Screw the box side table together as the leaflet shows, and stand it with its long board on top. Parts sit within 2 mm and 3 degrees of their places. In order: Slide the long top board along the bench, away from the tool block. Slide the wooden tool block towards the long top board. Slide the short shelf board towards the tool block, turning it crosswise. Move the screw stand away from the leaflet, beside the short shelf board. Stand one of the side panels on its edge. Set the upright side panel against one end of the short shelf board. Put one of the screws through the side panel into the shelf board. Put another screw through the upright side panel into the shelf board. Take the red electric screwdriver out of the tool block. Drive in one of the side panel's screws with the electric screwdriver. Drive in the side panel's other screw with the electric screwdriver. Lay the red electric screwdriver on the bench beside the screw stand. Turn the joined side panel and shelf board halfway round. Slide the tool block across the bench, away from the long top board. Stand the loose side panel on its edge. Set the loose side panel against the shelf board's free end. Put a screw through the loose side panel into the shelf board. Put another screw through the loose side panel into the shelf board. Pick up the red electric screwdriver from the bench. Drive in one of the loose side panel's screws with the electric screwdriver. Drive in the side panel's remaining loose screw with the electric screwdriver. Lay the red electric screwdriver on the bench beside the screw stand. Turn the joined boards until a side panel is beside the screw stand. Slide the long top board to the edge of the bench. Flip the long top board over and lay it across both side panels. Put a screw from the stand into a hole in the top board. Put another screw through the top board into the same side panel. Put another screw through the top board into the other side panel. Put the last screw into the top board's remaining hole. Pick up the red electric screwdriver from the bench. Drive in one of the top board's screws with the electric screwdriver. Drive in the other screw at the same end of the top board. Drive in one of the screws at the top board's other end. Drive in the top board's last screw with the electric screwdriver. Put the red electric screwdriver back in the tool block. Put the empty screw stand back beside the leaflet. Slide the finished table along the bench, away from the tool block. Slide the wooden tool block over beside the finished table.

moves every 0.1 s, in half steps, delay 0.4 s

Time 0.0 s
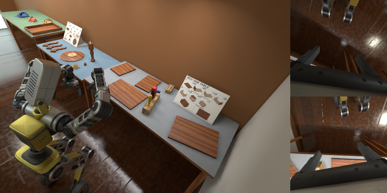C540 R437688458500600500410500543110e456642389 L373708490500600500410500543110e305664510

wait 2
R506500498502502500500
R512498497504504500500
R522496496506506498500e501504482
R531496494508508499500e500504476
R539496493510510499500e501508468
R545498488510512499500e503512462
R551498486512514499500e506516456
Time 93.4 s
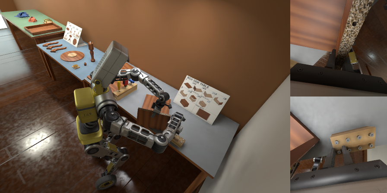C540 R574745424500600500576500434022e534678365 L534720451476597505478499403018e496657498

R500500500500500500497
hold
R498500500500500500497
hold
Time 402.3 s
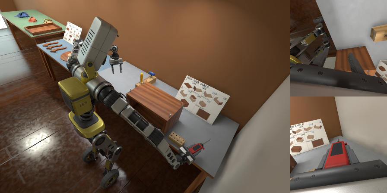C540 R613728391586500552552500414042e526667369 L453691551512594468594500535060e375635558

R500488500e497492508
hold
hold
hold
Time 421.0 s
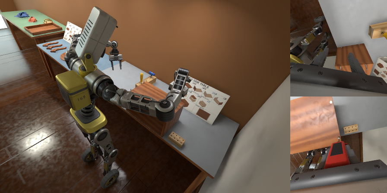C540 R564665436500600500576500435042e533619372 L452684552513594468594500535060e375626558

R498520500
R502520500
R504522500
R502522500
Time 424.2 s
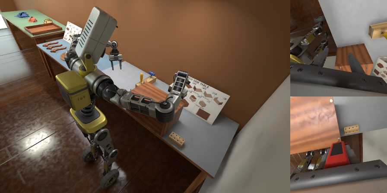C540 R564668436501600500577499436042e533620371 L452684552513594468594500535060e375626558

hold
R502524498
hold
R502524498
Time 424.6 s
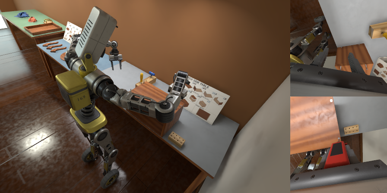C540 R564669436501600500577499437042e533621371 L452684552513594468594500535060e375626558

hold
hold
R500524498
hold
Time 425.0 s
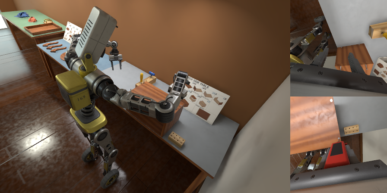C540 R564669436501600500577499437042e533621371 L452684552513594468594500535060e375626558

hold
R502524498
hold
hold
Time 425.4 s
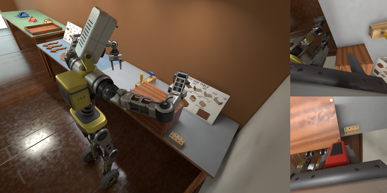C540 R564670436501600500578499437042e533621371 L452684552513594468594500535060e375626558

hold
hold
hold
hold
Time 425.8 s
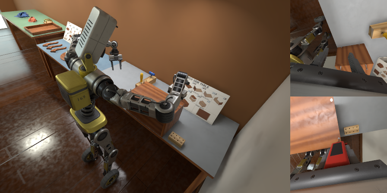C540 R564670436501600500578499437042e533621371 L452684552513594468594500535060e375626558

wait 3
R502516498502510502500
R502506498502506502500
R500498498502502502500
R500494498502500500500
R500492500500498500500
hold
hold
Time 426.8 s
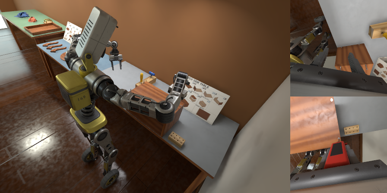C540 R564670436500600501578500438042e533621371 L453684552512594468594500535060e375626558

R498500500
hold
hold
R500498500
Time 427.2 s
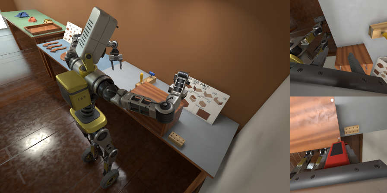C540 R564669436500600501579500438042e533621371 L453683552512594468594500535060e375626558

R500490500
R500472500
R498450502
R494432505
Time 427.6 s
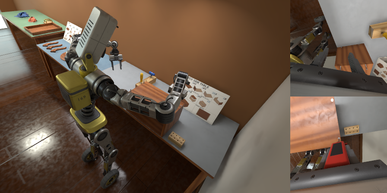C540 R564669436500600501579500438042e533621371 L453684552512594468594500535060e375626558

R478436518
R450462542500502500500
R427484562
R418494572500502500500e511468543
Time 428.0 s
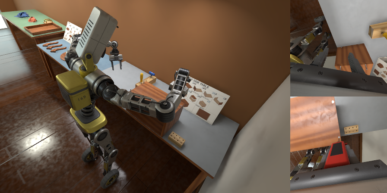C540 R564660437500600501579500439042e533619372 L453684552512594468594500535060e375626558

R416496571e510466549
R416496571500502502500e510464555
R416496571e507462561
R418494572500502500500
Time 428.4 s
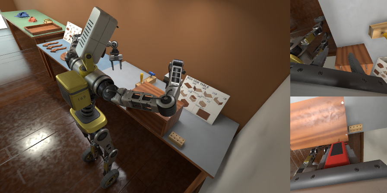C540 R550655448501600501578500438042e535613379 L453684552512594468594500535060e375626558

R418494572
R418496572502502502500
R418496572502502502500
R418494572e485464587
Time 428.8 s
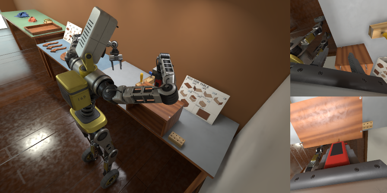C540 R533654464501600500577500437042e536605392 L453684552512594468594500535060e375626558

R418494574500502500500e477464590
R418494572e473470590
R418496572500502500500e467476590
R418494572
